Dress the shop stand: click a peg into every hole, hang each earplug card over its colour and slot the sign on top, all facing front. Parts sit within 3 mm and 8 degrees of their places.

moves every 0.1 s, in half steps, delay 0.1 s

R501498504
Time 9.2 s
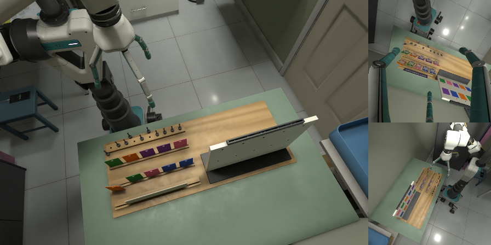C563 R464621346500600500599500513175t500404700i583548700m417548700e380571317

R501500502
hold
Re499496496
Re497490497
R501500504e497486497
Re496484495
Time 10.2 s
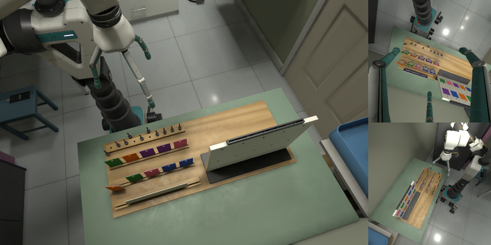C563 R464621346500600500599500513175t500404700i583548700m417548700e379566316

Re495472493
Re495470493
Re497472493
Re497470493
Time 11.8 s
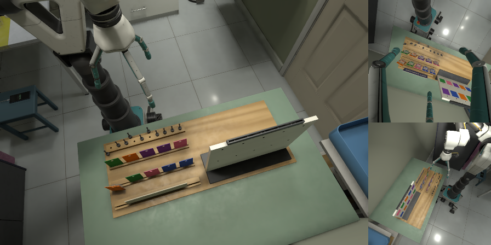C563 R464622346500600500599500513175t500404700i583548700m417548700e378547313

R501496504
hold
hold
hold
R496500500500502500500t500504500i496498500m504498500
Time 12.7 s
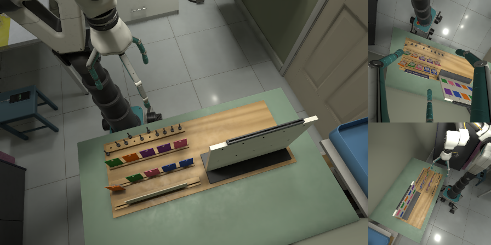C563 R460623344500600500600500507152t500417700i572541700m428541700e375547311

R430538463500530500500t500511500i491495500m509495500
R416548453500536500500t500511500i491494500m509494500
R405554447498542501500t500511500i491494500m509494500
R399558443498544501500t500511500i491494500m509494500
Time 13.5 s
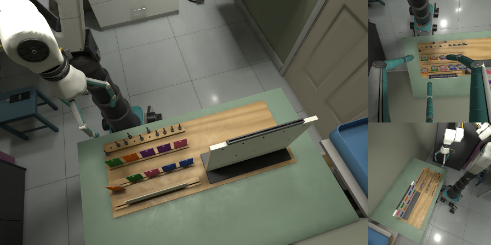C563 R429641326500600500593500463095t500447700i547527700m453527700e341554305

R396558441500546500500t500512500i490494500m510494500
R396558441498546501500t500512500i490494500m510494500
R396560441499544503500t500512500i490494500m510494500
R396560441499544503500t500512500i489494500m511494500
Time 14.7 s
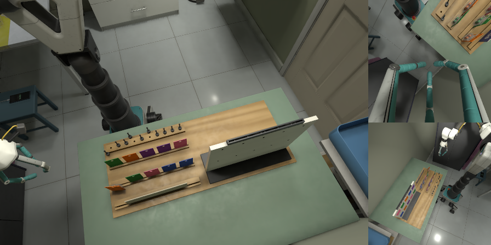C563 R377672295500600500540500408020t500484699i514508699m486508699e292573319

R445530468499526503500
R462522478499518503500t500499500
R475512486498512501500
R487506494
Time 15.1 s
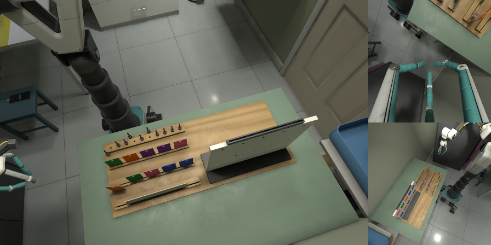C563 R368677290500600500528500404024t500482700i516509699m484509700e288576322

hold
hold
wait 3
R503496503
R506494504
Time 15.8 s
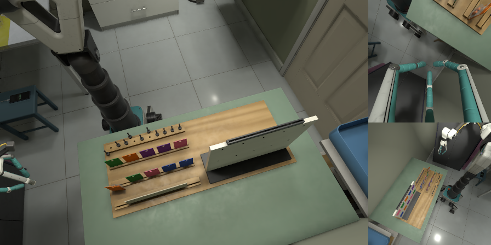C563 R368677290500600500528500404024t500482700i516509699m484509700e287577322

hold
hold
hold
hold
B499501500
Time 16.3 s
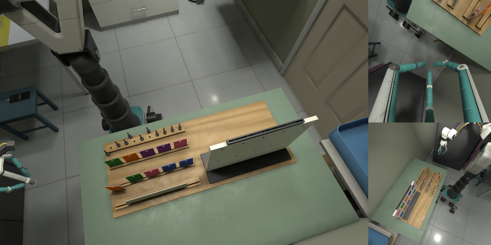C563 R368677290500600500528500404024t500482700i516509699m484509700e287577322

B498506500
B495514500
B492523500
B489531500
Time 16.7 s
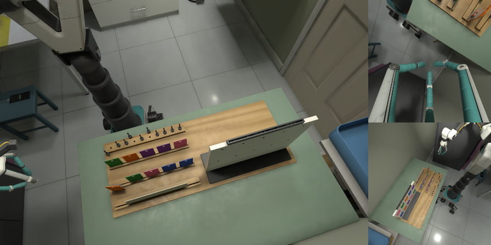C563 R371677292500600500527500404024t500482700i516509699m484509700e292576324

B486538500
B483545500
B481550501
B480555501
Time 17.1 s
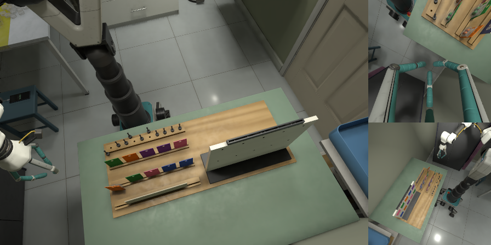C563 R390677301500600500528500404024t500482700i516509699m484509700e310576332

B478560500
B476564500
B475566500
B475568501
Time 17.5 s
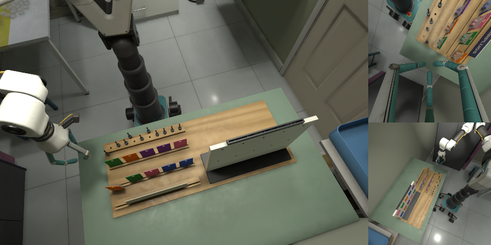C563 R415677314500600500528500404024t500482700i516509699m484509700e334576345

B475569501
B475569500
B475568500
B475566500
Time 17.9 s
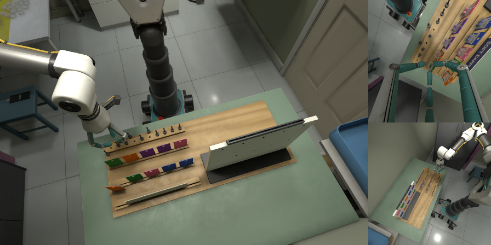C563 R442677328500600500528500404024t500482700i516509699m484509700e361576360

R499498503 B476563501
B478559500
B480554500
B482549500
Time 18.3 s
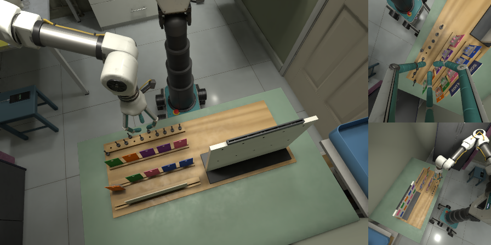C563 R466677341499600500528500404024t500482700i516509699m484509700e384577373

B484543501
B487536500
B490528500
B493521500
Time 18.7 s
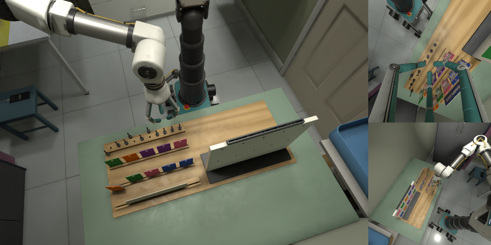C563 R481677349499600500528500404024t500482700i516509699m484509700e399577381

B495513500
hold
hold
hold
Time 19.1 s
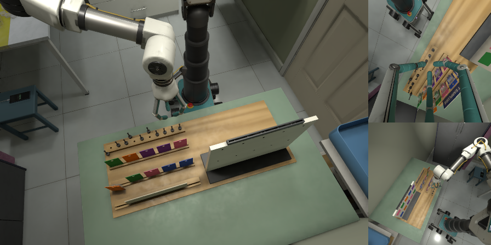C563 R484677350499600500528500404024t500482700i516509699m484509700e402577383

hold
hold
hold
hold
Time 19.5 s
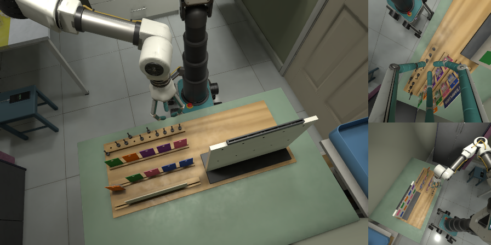C563 R483677350500600500528500404024t500482700i516509699m484509700e402577382

hold
hold
hold
R501504502
R503514503500498500500
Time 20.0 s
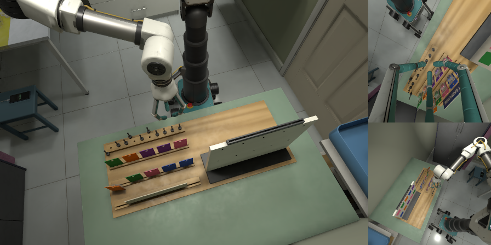C563 R483677350500600500528500404024t500482700i516509699m484509700e402577382

R506528504500494500500
R515538505500490500500
R531540507500488500500
R547540512500486500500
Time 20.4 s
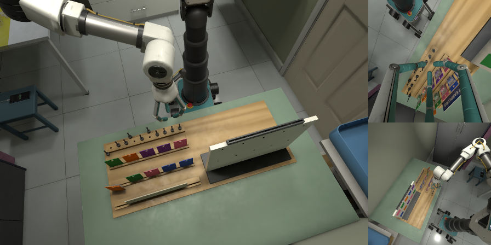C563 R484682350500600500531500405024t500482700i516509699m484509700e404580380

R547550512500484500500
R538560511500484500500
R520566507499486498500e522530485
R510564505499488498500e510532494
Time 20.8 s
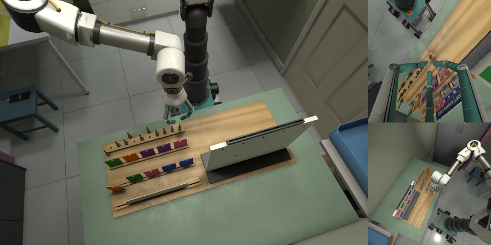C563 R491691352499600501540501408024t500482700i516509699m484509700e411585375

R503550503e504526499
R501534502e504518499
R501518502e502508499
Re498504501
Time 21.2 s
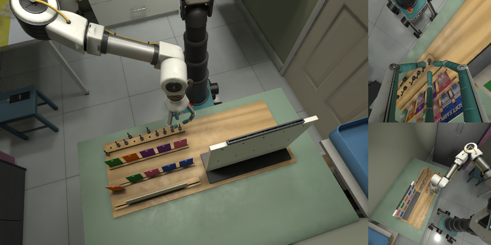C563 R492699352500600500544500410024t500482700i516509699m484509700e412588375

hold
hold
hold
hold
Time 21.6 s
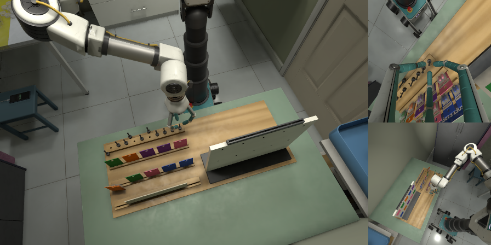C563 R492700352500600500544500410024t500482700i516509699m484509700e412588375

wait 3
R503508503
R501522504
R501542504
R501558504
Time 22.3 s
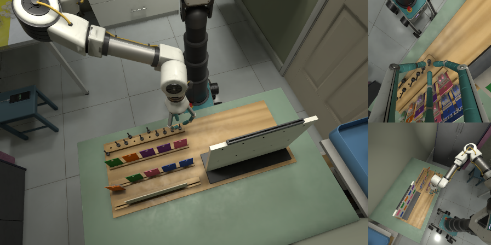C563 R492702352500600500544500410024t500482700i516509699m484509700e413590374

R501556504
R501544504
R501524502
hold
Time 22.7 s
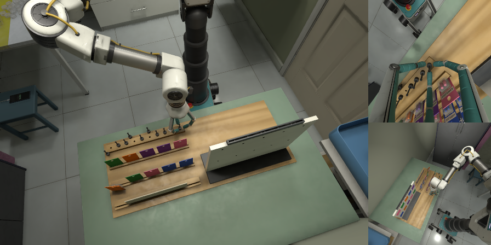C563 R492711352500600500544500410024t500482700i516509699m484509700e414595374

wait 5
R501498502
R501500502
R501502502
R501504502
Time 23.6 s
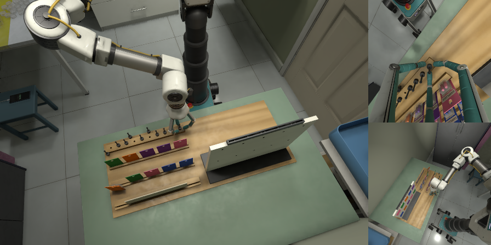C563 R492712352500600500544500410024t500482700i516509699m484509700e414596374

hold
hold
hold
Rt500503500i498499500m503498500
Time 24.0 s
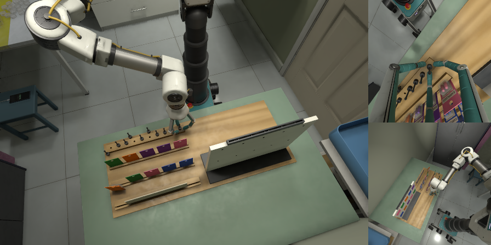C563 R492713352500600500544500410024t500482700i516509699m484509700e414596374

Rt500505500i496498500m505497500
Rt500505500i496498500
Rt500505500i496498500m505497500
Rt500505500i496498500m505497500
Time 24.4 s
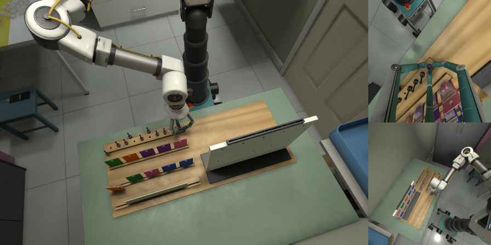C563 R492713352500600500544500410014t500487700i512507699m488507700e414596374

Rt500501500i496497500m501499500
Rt500504498i495497498m505497497
Rt500508496i490494495m511494495
Rt500512496i486492494m515491494
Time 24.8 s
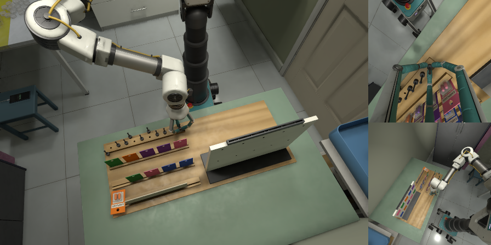C563 R492713352500600500544500410011t500488699i511506700m489506699e414596374

Rt500511496
hold
hold
R501488502
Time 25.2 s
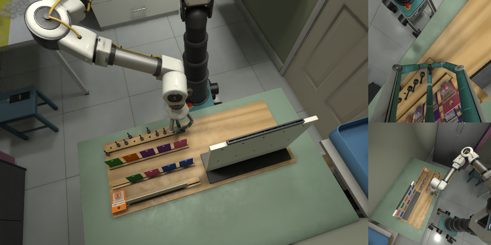C563 R492713352500600500544500410010t500489699i510506699m490506699e414596374

R501476502
R501460504493500498500e482478509
R506450504488500496500e473478514
R517452506481502495500e479486512
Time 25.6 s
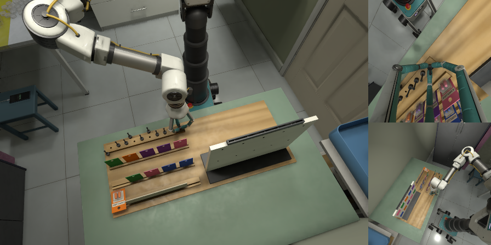C563 R492709352501600498544498410010t500489699i510506699m490506699e412593375

R534462506476502492500e485502510
R560474505470504488500e503520501
R581480503465504486500e517534494
R598484505459504483500e531548486
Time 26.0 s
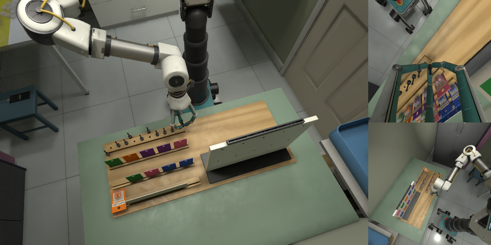C563 R498703352506599484542483411010t500489699i510506699m490506699e412595375

R607484504455504483500
R611484504454504481500
R611484504452504482500
R611484504452504482500e575576484
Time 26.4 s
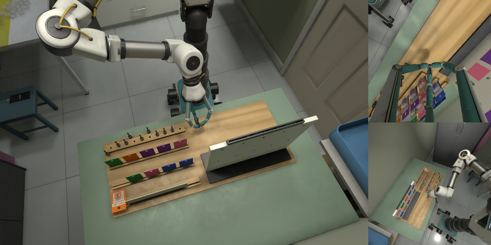C563 R516700350514591460537458417010t500489699i510506699m490506699e422606372

R611486504452504482500e589576485
R612486502452504482500e597576491
R613488504452504482500e601576495
R610488503452504482500e606572502
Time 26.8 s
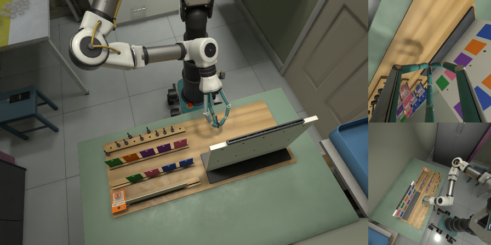C563 R535697349521575437529434431010t500489699i510506699m490506699e439619369

R610488503452504482500e611568509
R612488502452504482500e613564515
R612488502454502481500e617560521
R612490502455502483500e609568533
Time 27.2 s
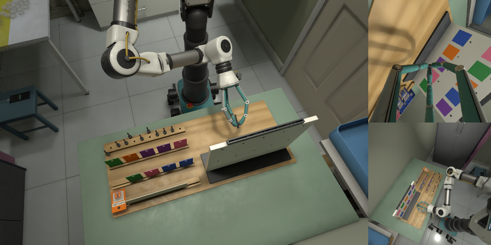C563 R554693348526553419520415451010t500489699i510506699m490506699e459631372

R611490500455504483500t500509497i486493494m514491494e594586556
R611490498455504483500e590590568
R606492498455504483500e588582573
R595492498458502486500e582564567
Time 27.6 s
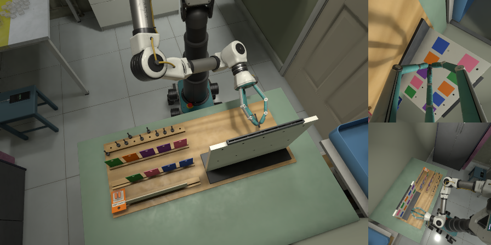C563 R573690347528527408510404475010t500489699i510506699m490506699e476645382

R581494494465502488500
R560496483470502490500
R541498472477500490500
R523500465484500493500
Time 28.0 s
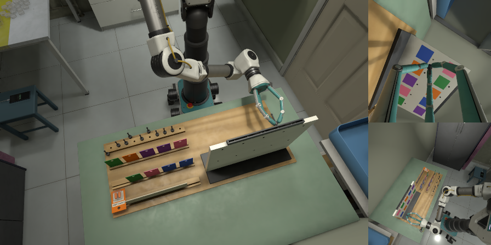C563 R586688345527506404502400495010t500489699i510506699m490506699e487651390

R513500467
hold
hold
R502498499i487492494m515492494
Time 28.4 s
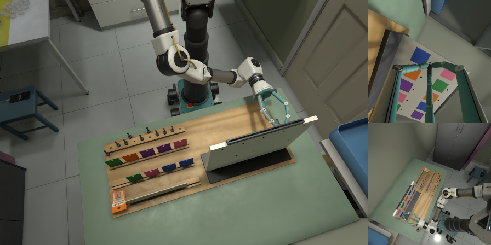C563 R588688340527500404500400500010t500489699i510506699m490506699e489650390

hold
hold
hold
hold
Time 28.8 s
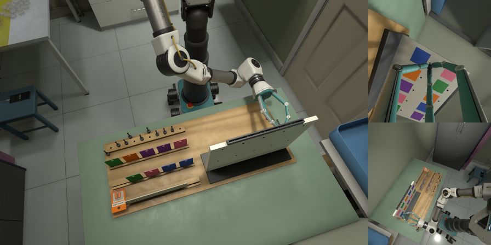C563 R588688339528500404500400499010t500489699i510506699m490506699e489650390

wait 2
R504498499496502500500
R506498493494504500500
R508498488493506498500
R508498486493506498500
R508498486e513510517
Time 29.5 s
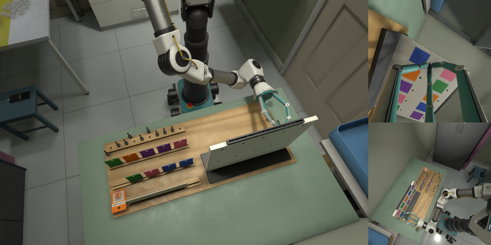C563 R589688338525497403499400503010t500489699i510506699m490506699e492651392

R506500489e503512514
R505500490
R503500490
R503498490
